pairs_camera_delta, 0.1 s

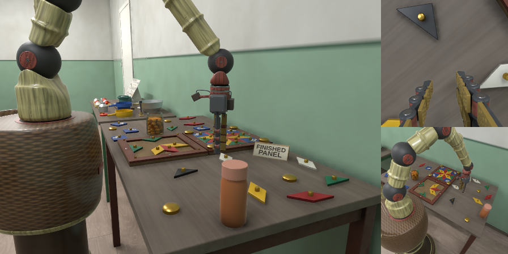R 94 65 922, 0 97 24, 24 -23 94, 36. Base. Camera 371, 0 -97 -23

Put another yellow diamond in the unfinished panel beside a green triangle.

position x=+30 y=+10 z=-45 rotation rx=-0.7 ry=-1.0 rz=-0.2
